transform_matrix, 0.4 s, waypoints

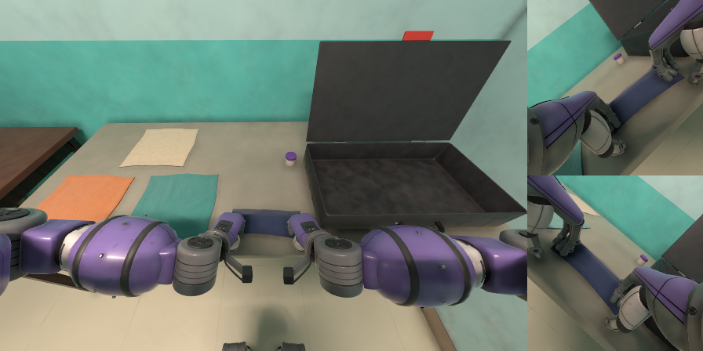R 358 -90 20, 8 0 -100, 98 17 8, 24, tips 15 27 124, 21 67 126, 4 66 125, -12 66 122. L 360 76 21, 9 0 -100, -98 17 -9, 24, tips 15 -27 124, 21 -66 126, 4 -67 125, -13 -67 122. Base. Head 0 49. Camera 162 0 518, 66 0 -75, 0 -100 0
right matrix: -0.174 0.981 0.085 0.358 0.985 0.175 0.003 -0.090 -0.012 0.084 -0.996 0.020; gripper: 0.024; thumb: 0.015 0.027 0.124; index: 0.021 0.067 0.126; middle: 0.004 0.066 0.125; ring: -0.012 0.066 0.122
left matrix: -0.171 -0.981 0.088 0.360 -0.985 0.171 -0.002 0.076 -0.013 -0.087 -0.996 0.021; gripper: 0.024; thumb: 0.015 -0.027 0.124; index: 0.021 -0.066 0.126; middle: 0.004 -0.067 0.125; ring: -0.013 -0.067 0.122
base: 0.000 0.000 0.000
head: 0.001 0.852

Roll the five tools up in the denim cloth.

right matrix: -0.175 0.985 -0.014 0.337 0.985 0.175 -0.001 -0.089 0.001 -0.014 -1.000 0.022; index: 0.020 0.067 0.126; middle: 0.004 0.067 0.125; ring: -0.012 0.067 0.122
left matrix: -0.171 -0.985 -0.012 0.339 -0.985 0.171 -0.003 0.076 0.005 0.012 -1.000 0.022; index: 0.021 -0.067 0.126
